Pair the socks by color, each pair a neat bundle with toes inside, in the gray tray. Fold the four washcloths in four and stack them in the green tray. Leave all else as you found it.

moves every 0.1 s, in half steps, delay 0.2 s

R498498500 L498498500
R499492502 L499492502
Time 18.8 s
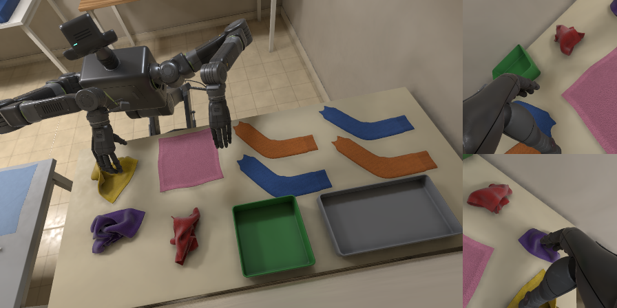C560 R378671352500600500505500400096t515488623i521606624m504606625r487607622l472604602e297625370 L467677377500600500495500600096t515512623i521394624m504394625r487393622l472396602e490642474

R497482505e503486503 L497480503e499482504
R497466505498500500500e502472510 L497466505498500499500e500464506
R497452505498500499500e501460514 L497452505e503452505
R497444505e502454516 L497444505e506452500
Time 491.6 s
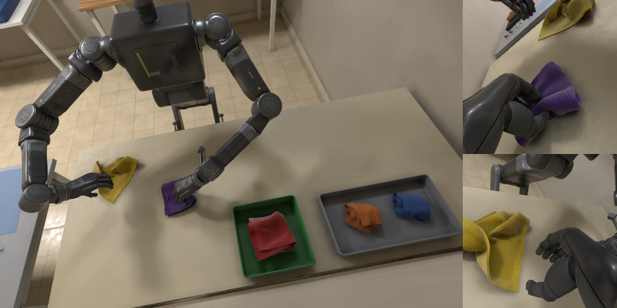C560 R347697332505600506565492576046t515516624i521577625m504578625r487578622l472580609e307644379 L428718332483599496595517526007t518460622i521438625m504439625r487443622l472442609e513664393

Lt501476489i499519493m501509497
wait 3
L500494502499500502500t501475488l500501500
L496484501
L494474500499498504500r500502500
L492464500498498507500
L492460500498500509500
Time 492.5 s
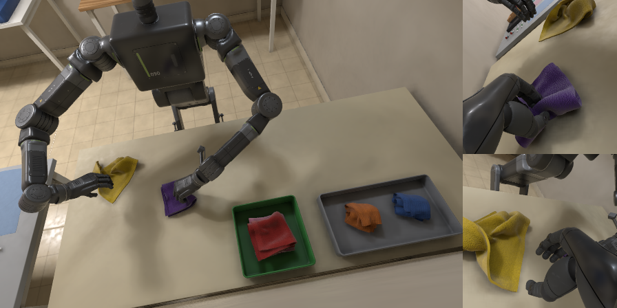C560 R347697332505600506565492576046t515516624i521577625m504578625r487578622l472580609e307644379 L428716332482598495595518525007t518460622i520438626m504440625r487443622l472443609e514663393

L492458500498500509500m500509496
L491458498498500507500
L491462498498500507500i500520492
L492468500498500507500
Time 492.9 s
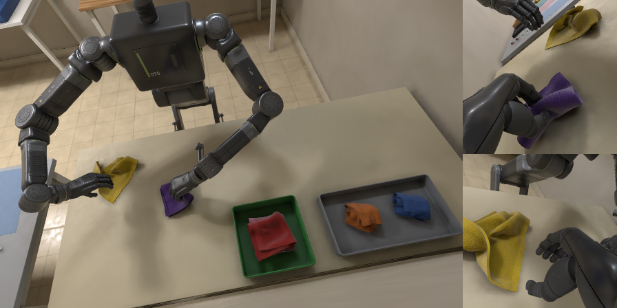C560 R347697332505600506565492576046t515516624i521577625m504578625r487578622l472580609e306644379 L426709332478597494594523525007t518460622i520438626m504439625r487444622l472444609e515662392

L496474501
hold
L500492502500500502500
L500498502
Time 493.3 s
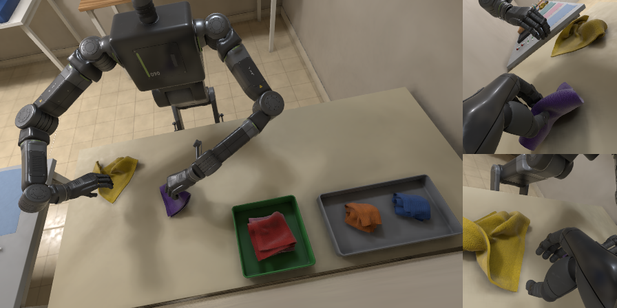C560 R347697332505600506565492576046t515516624i521577625m504578625r487578622l472580609e306644379 L424703331474596493593527525006t518460622i521438626m504439625r487444622l472444609e515661392

hold
hold
hold
L504482501499496502500
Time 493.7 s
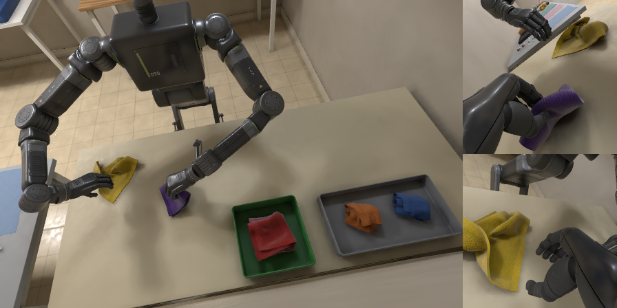C560 R347697332505600506565492576046t515516624i521577625m504578625r487578622l472580609e306644379 L424702331473596493593528525006t518460622i521438626m504439625r487444622l472444609e515661392

L508464498497492503500
L512446497495488505500
L514438497498486507500e525472502
L515432494498486507500
L517430492498484507500
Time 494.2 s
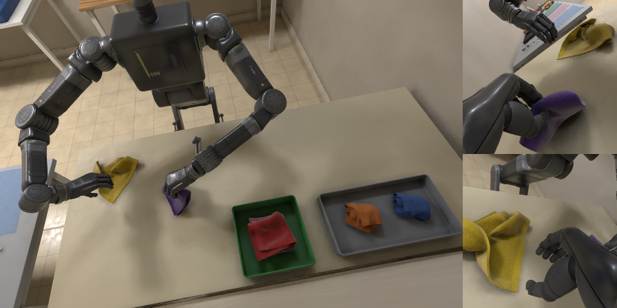C560 R347697332505600506565492576046t515516624i521577625m504578625r487578622l472580609e306644379 L425697330472596490591530529006t518460622i521438626m504439625r487444622l472444609e517659393

L519432493496484507500
L521438493496484507500
L525450492498482507500
L528458487498478507500
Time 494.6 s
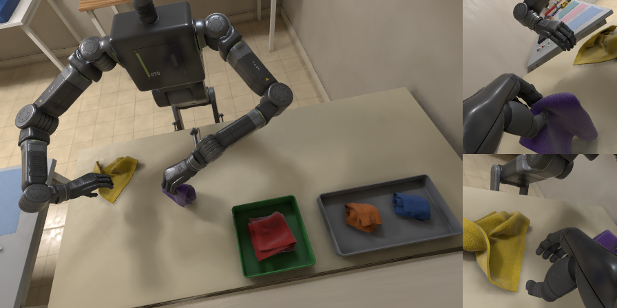C560 R347697332505600506565492576046t515516624i521577625m504578625r487578622l472580609e306644379 L427683329469594485586534538006t518460622i521438626m504439625r487444622l472444609e523653393

L537466485497474505500
L547468480497472503500
L560470477497470503500
L569472472497470503500
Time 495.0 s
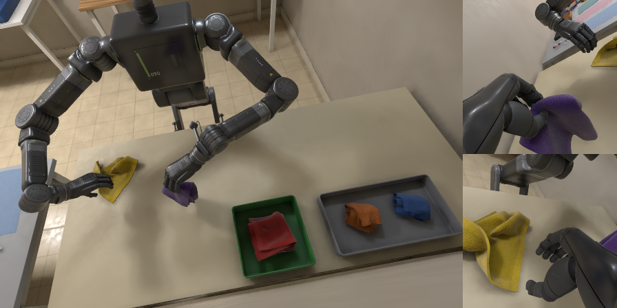C560 R347697332505600506565492576046t515516624i521577625m504578625r487578622l472580609e306644379 L432675326468592480579538547006t517459622i521438626m504439625r487444622l472444609e527650396

L575476471497472503500
L581476468497472503500
L586478464497472503500e527484526
L587480462497474503500
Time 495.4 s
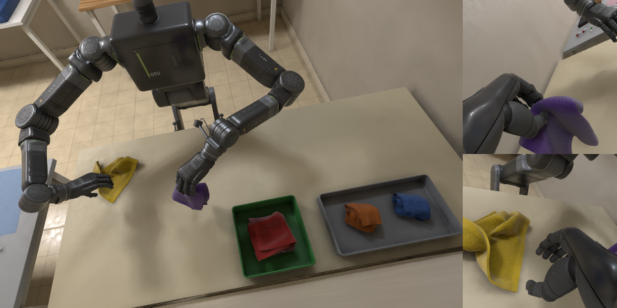C560 R347697332505600506565492576046t515516624i521577625m504578625r487578622l472580609e306644379 L446669320471591471566541563007t517459622i521438626m504439625r487444622l472444609e532648401

L587482462497474503500
L585486462497472503500
L578490464497472503500
L573492463496472501500
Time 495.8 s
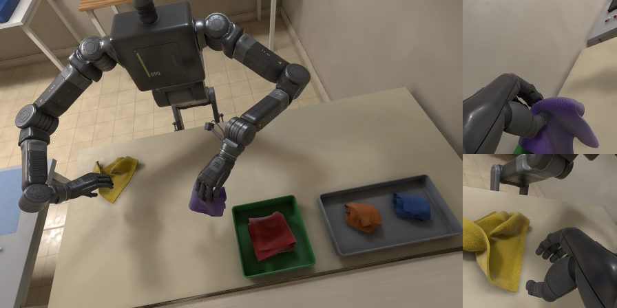C560 R347697332505600506565492576046t515516624i521577625m504578625r487578622l472580609e306644379 L463666312475590464553543573007t516459622i521438626m504439626r487444622l472444609e537646406

L569496462498472500500
L567498463498472500500
L565500461498474500500
L566500461498476500500
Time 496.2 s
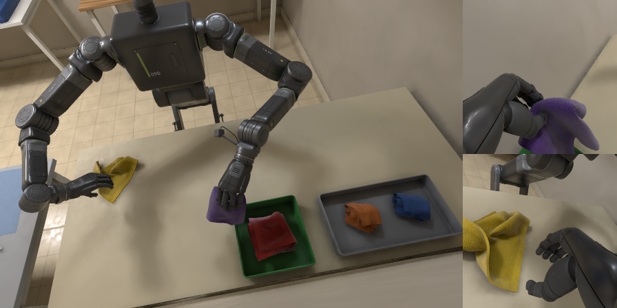C560 R347697332505600506565492576046t515516624i521577625m504578625r487578622l472580609e306644379 L479664304482589459537545581007t516459622i521438626m504438626r487443623l472444609e539646408

L568500458498476500500
L566500457498476500500
L562502458498476499500
L558502459498474499500r501503499e487498481
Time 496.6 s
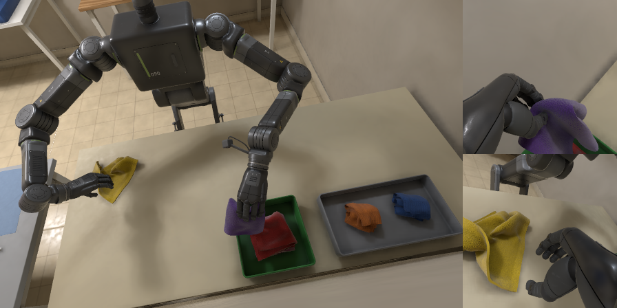C560 R347697332505600506565492576046t515516624i521577625m504578625r487578622l472580609e306644379 L492665295488589456523546586007t515459622i521438626m504438626r487443623l472444609e538646407

L553502464498472500500
L547500466498470500500
L536504472500468500500
L527504475498468499500
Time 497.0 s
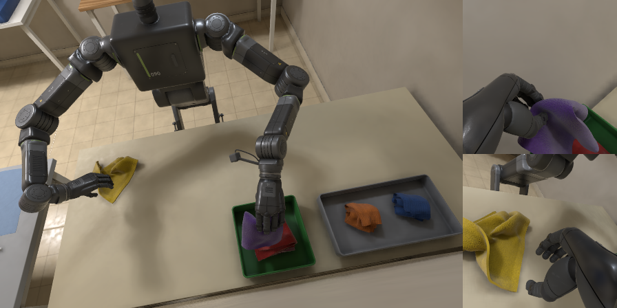C560 R347697332504600506565492576046t515516624i521577625m504578625r487578622l472580609e306644379 L505666286496588453508547588007t515460622i521438626m504438626r487443623l472444609e535646403

L520508481498476499500
L515512484t504475488
L511516487500494500500
L512518489500494500500
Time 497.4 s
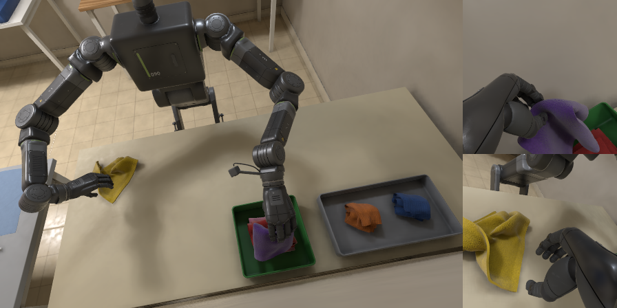C560 R347697332505600506565492576046t515516624i521577625m504578625r487578622l472580609e306644379 L511667281506588453490547588007t514460622i521438626m504438626r487443623l472444609e531649399

L508518492500494500500
L507512494500494498500
L503506497m501511495
L500500500498498500500
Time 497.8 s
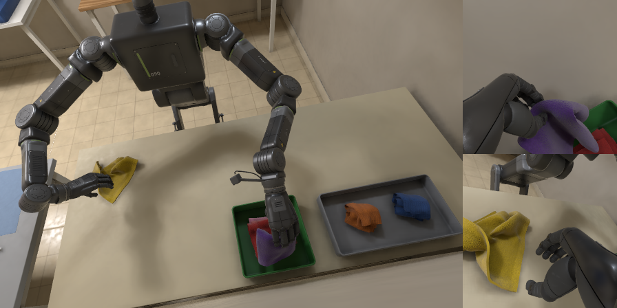C560 R347697332505600506565492576046t515516624i521577625m504578625r487578622l472580609e306644379 L513671278508588454487547587007t514460622i521438626m504438626r487443623l472444609e528650397

hold
hold
L500498502500500500500
hold
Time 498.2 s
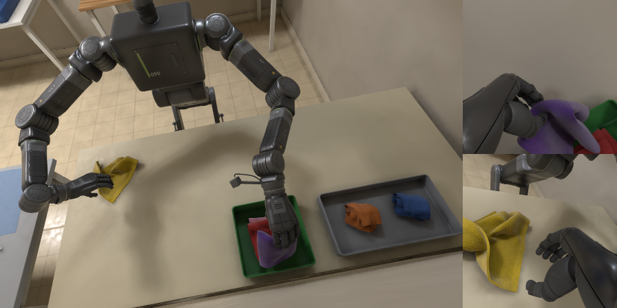C560 R347697332505600506565492576046t515516624i521577625m504578625r487578622l472580609e306644379 L514672277509588454485547587007t514460622i521438626m505438626r487443623l472444609e527651397

hold
hold
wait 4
L503494495496500499500
L503492489492500500500
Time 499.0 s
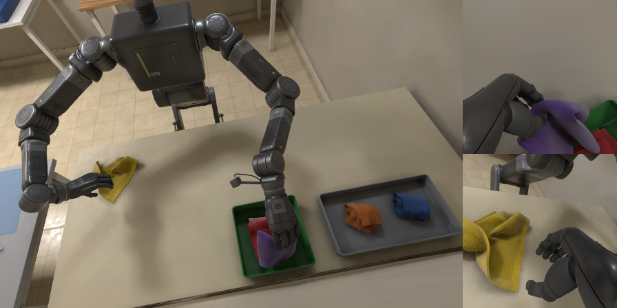C560 R347697332505600506565492576046t515516624i521577625m504578625r487578622l472580609e306644379 L514672277509588454485547587007t514460622i521438626m505438626r487443623l472444609e527651397

L504490483489500499500
L505490480487500499500
L504490484485500498500
L503494489483500498500
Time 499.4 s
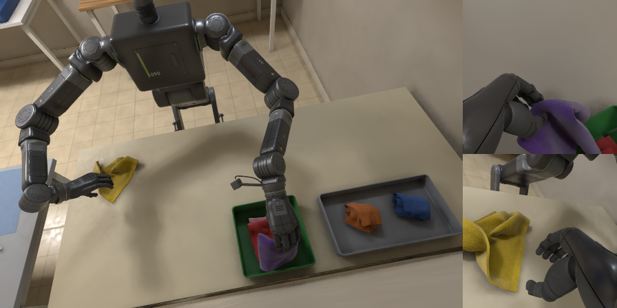C560 R347697332505600506565492576046t515516624i521577625m504578625r487578622l472580609e306644379 L514671274509586449486552585007t514460622i521438626m505438626r487443623l472444609e526651396

L501502496485500499500
L500508502487500499500
L501516504489500499500
L501520504489500499500
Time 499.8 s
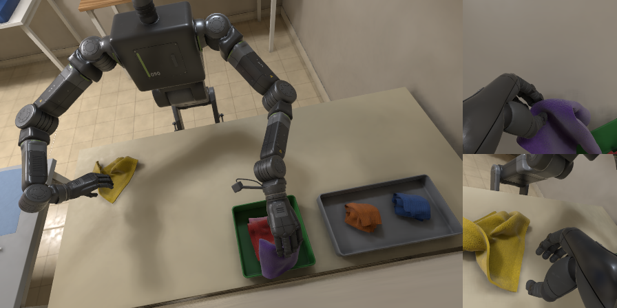C560 R347697332505600506565492576046t515516624i521577625m504578625r487578622l472580609e306644379 L515671272509580441487560579007t514459622i521438626m505438626r487443623l472444609e525654396

L500522508
L499518515500500500500
L497514521
L497516528
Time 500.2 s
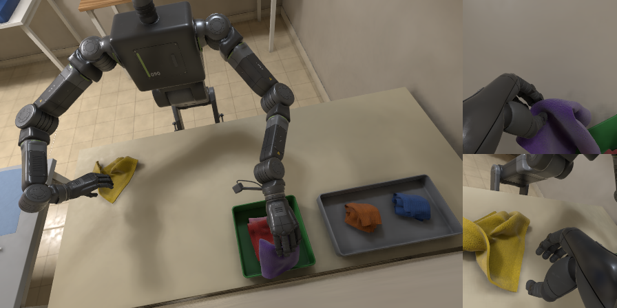C560 R347697332505600506565492576046t515516624i521577625m504578625r487578622l472580609e306644379 L515675272510577437488564576007t514459622i521438626m505438626r487443623l472444609e524659398

L496518532502498500500
L496518534504498501500
L494520532507500502500
L496522532511500501500e518494516
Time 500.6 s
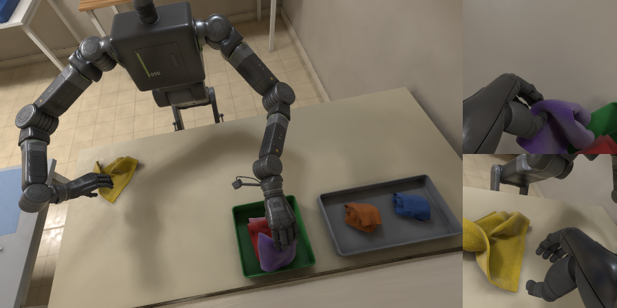C560 R347697332505600506565492576046t515516624i521577625m504578625r487578622l472580609e306644379 L514679278511578439487562577007t514459622i521438626m505438626r487443623l472444609e525662402

L497524530513500501500
L498524532513500503500
L496526532513500503500
L495526530513500503500
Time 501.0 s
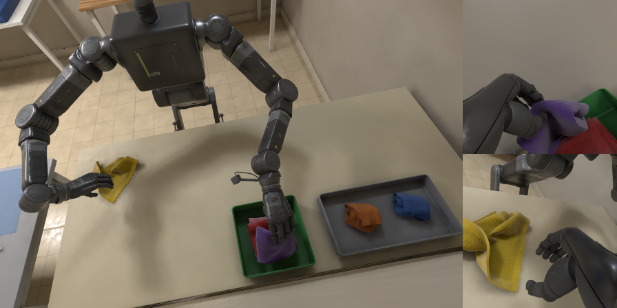C560 R347697332505600506565492576046t515516624i521577625m504578625r487578622l472580609e306644379 L513684284509583445487556582007t514460622i521438626m505438626r487443623l472444609e529662405

L497528528515500502500
L496528526517500502500
L496526524517500502500i499520493
L498526523517500504500
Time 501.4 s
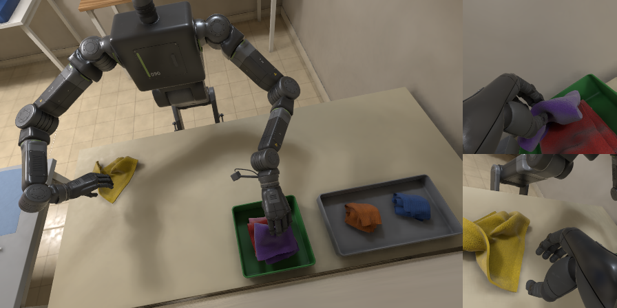C560 R347697332505600506565492576046t515516624i521577625m504578625r487578622l472580609e306644379 L512690290508588453486547587007t514460622i521438626m505438626r487443623l472444609e531662408

L499522519515500502500
L498516515511500501500l500501500
L499508511t504473487r500504499
L500502506502500501500m500511496
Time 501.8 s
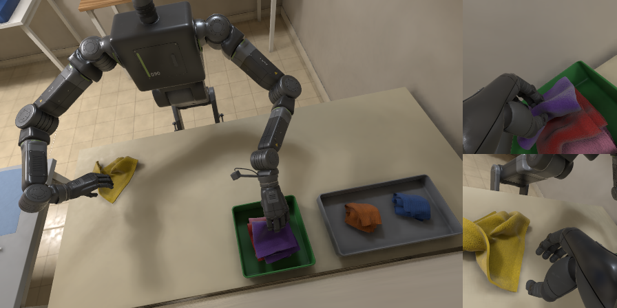C560 R347697332505600506565492576046t515516624i521577625m504578625r487578622l472580609e306644379 L511696294506593463485537592007t514461623i521440626m505438626r487443623l472444609e532661409

hold
hold
Li499519492m500511495
hold
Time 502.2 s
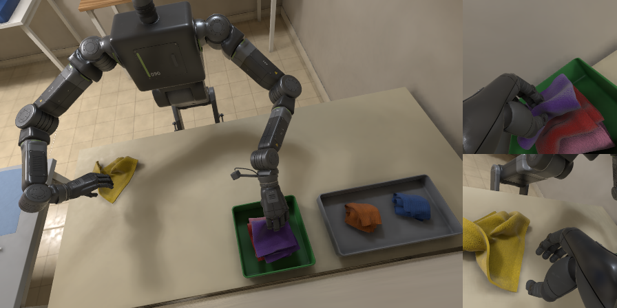C560 R347697332505600506565492576046t515516624i521577625m504578625r487578622l472580609e306644379 L511697295505593465485536592007t514461623i521440626m504439626r487444623l472445609e532661409

Lt504472487l500501500
hold
L498498500
hold
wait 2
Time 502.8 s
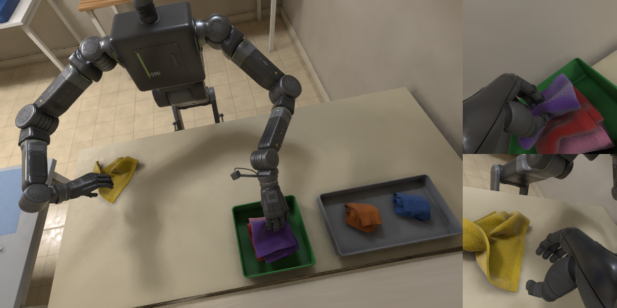C560 R347697332505600506565492576046t515516624i521577625m504578625r487578622l472580609e306644379 L511697295505593465485536592007t515461623i523440626m504439626r487444623l472445609e532661409

hold
L501502506502500500500
L500504508504500501500
L500508510509502502500
L499510511509502502500
L499512511511502501500
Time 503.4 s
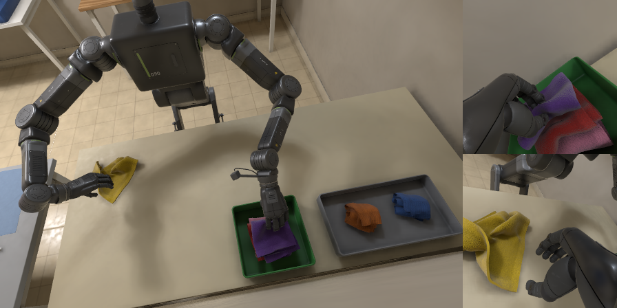C560 R347697332505600506565492576046t515516624i521577625m504578625r487578622l472580609e306644379 L511697295505594466485534593007t515461623i523440626m504439626r487444623l472445609e532661409

L499512511511502501500
L498508509508502500500
L500506508506502500500
hold
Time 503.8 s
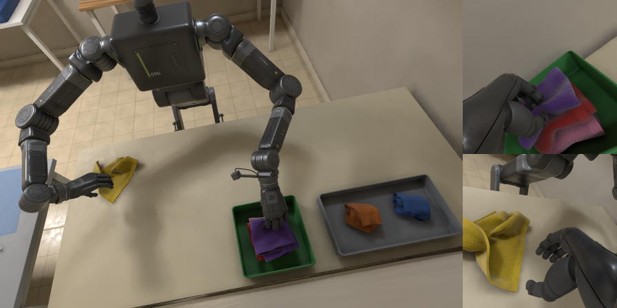C560 R347697332505600506565492576046t515516624i521577625m504578625r487578622l472580609e306644379 L510700297504596473486527595007t515462623i523441626m504439626r487444623l472445609e532660408

L501500504
hold
hold
hold
hold
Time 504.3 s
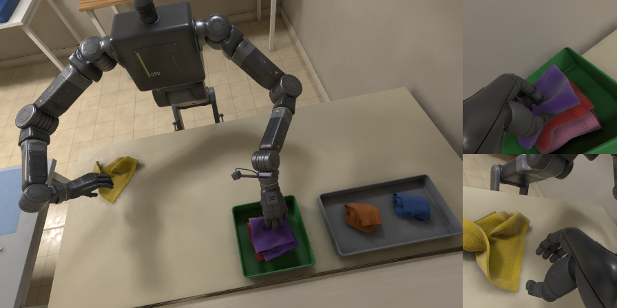C560 R347697332505600506565492576046t515516624i521577625m504578625r487578622l472580609e306644379 L510701298503597476487524596007t515462623i523441626m504439626r487444623l472445609e532659408

Li497518493m500511496
Lt503482492i497510496m500505497r500497499l499494501
Lt501503499i498495499m500493499r500489499l498487501
Lt501519501i499485500m500485500r501485499l500480500
Lt500521501i500484500m500486500r501483499l501486500
Lt500519501i500488500r500490500l501491499
Lt500507500i500496500m500497500r500495500l501495499
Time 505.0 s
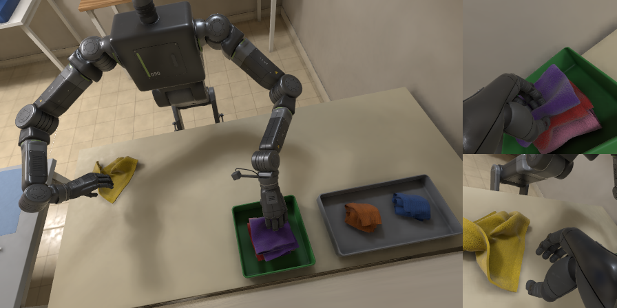C560 R347697332505600506565492576046t515516624i521577625m504578625r487578622l472580609e306644379 L510701298503597476487524596029t515473624i521431625m504429625r487431622l471429610e532659408

Lt500501500
Lt500498500i500501500
Lm500501500l500499500
L499498502
hold
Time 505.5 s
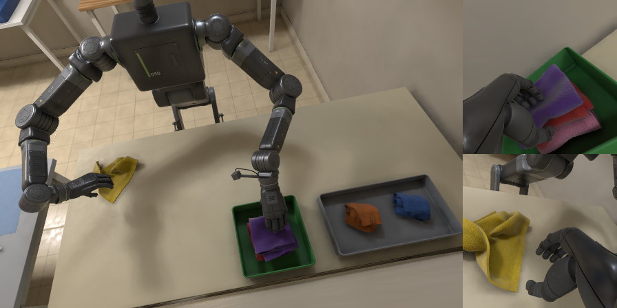C560 R347697332505600506565492576046t515516624i521577625m504578625r487578622l472580609e306644379 L510701298503597476487524596045t515483624i521424625m504424625r488424622l473421609e532659408

L499498504
hold
hold
L499496504
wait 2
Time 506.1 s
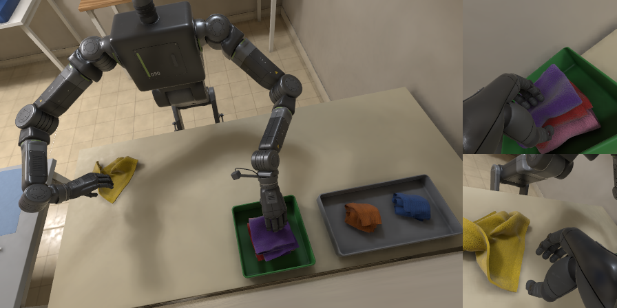C560 R347697332505600506565492576046t515516624i521577625m504578625r487578622l472580609e306644379 L510701299503597476487524596044t515483624i521424625m504424625r488424622l473421609e532659408

hold
L501498504
hold
L499494504
L499488502
